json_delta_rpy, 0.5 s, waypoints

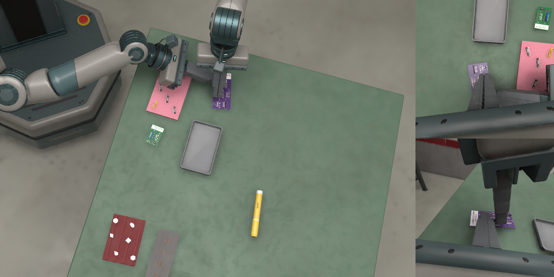R 546 452 821, 44 77 -47, 87 -50 0, 0. L 579 438 829, 24 -10 -97, -40 -92 0, 1. Camera 1167 61 2394, -28 18 -94, 37 93 7

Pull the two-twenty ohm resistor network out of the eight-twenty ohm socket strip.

{"right": {"position": {"x": 0.8, "y": 0.4, "z": -7.8}, "rotation": {"roll": -0.9, "pitch": 0.5, "yaw": -0.1}}, "left": {"position": {"x": 1.4, "y": 1.3, "z": -7.1}, "grip": 0.00}}
